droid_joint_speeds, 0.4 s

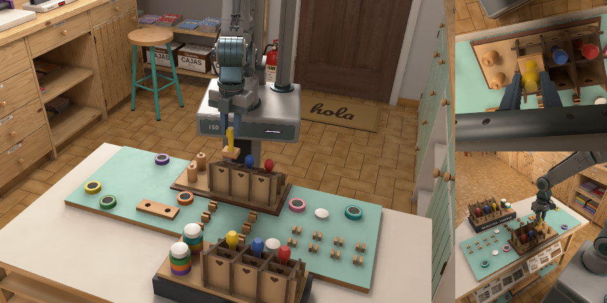R joints -1 7 3 127 0 46 23, 420 26 990, 0 0 -100, 32 95 0, 25. Torso joints 506. Base. Camera 1424 162 1592, -83 -12 -55, -14 99 0

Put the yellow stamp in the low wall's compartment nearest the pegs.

[-0.01, 0.12, -0.01, 0.08, -0.01, -0.20, 0.06, 1.00, 0.000, 0.000, 0.000, 0.000]
